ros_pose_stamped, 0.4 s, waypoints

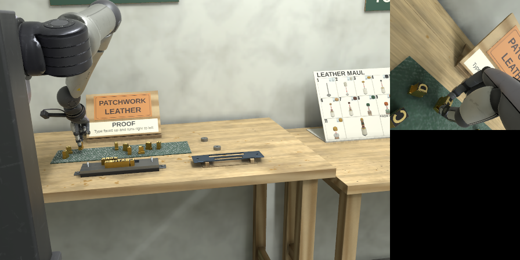R 559 -86 38, 0 -1 -100, 99 -14 0, 5, tips 13 26 104, 13 50 105, 5 37 53, -8 35 48. Base. Camera -750 -312 435, 95 -12 -28, -14 -99 -3
pose: {position: {x: 0.5588, y: -0.0856, z: 0.0382}, orientation: {x: 0.755, y: 0.656, z: -0.002, w: 0.002}}
gripper: {position: 0.0047}
thumb: {thumb_x: 0.0130, thumb_y: 0.0264, thumb_z: 0.1043}
index: {index_x: 0.0131, index_y: 0.0501, index_z: 0.1053}
middle: {middle_x: 0.0054, middle_y: 0.0373, middle_z: 0.0533}
ring: {ring_x: -0.0081, ring_y: 0.0347, ring_z: 0.0479}
base: {forward: 0.0000, left: 0.0000, turn_left: 0.000}

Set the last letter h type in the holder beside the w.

pose: {position: {x: 0.5324, y: -0.1066, z: 0.0678}, orientation: {x: 0.749, y: 0.663, z: -0.002, w: 0.002}}
gripper: {position: 0.0000}
thumb: {thumb_x: 0.0144, thumb_y: 0.0377, thumb_z: 0.1011}
index: {index_x: 0.0150, index_y: 0.0385, index_z: 0.1014}
middle: {middle_x: 0.0053, middle_y: 0.0373, middle_z: 0.0531}
ring: {ring_x: -0.0091, ring_y: 0.0356, ring_z: 0.0470}
